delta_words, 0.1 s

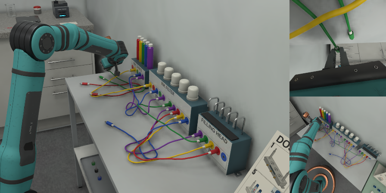R -193 656 1586, -32 68 66, -83 13 -54, 13. Camera 710, 1 46 89, 100 -2 0

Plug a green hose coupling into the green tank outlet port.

R right 10 up 37 near 14 tipnear 1 cw 13 close 13
